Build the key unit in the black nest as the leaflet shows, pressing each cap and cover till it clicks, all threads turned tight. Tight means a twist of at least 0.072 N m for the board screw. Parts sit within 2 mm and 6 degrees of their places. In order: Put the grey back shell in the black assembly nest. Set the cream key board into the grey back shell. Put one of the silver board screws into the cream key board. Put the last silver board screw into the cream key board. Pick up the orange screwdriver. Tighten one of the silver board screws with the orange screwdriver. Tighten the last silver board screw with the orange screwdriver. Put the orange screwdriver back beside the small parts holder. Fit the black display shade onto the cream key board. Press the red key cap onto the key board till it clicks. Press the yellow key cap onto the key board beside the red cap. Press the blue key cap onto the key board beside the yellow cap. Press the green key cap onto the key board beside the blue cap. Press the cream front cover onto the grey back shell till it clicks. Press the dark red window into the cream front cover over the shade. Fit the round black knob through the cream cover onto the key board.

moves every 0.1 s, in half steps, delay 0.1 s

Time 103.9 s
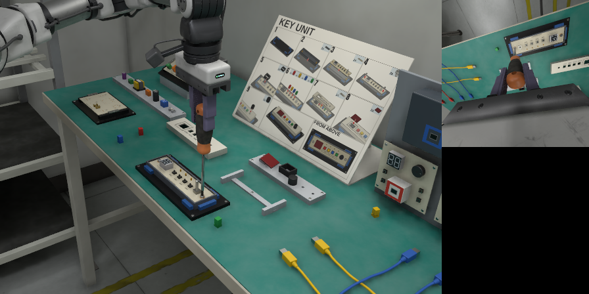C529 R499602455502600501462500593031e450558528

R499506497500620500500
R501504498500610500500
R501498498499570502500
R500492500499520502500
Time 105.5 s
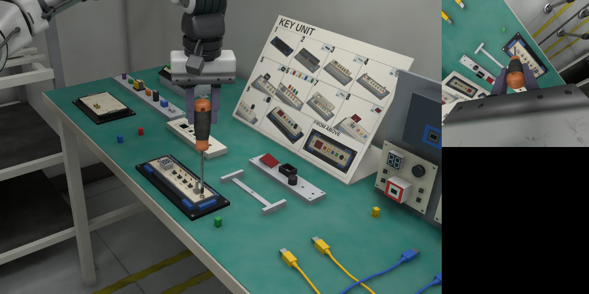C529 R499601454499600502405500468031e448544527

R500498500500384500500
R500498500500384500500e495484497
R500498500500382500500e498496499
R500500500500382500500e500502500
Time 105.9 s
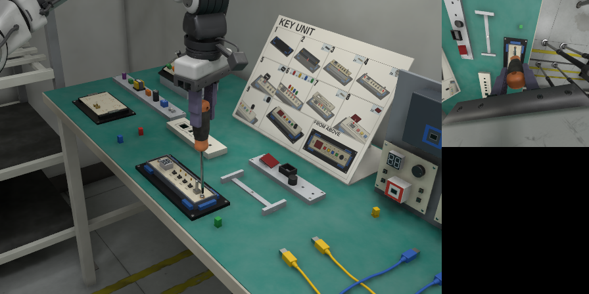C529 R499601454498600501463500407031e446540526

R500500500500384500500e501508503
R500500500500384500500
R500500500500384500500e496500502
R498500499500384500500e496502502
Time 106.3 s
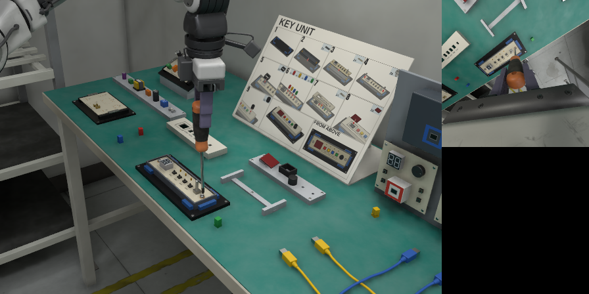C529 R499601454498600499546500411031e446540526

R501500498499384502500e499504502
R500500500501392503500e498502503
R500508500500432500500
R500516500500474500500
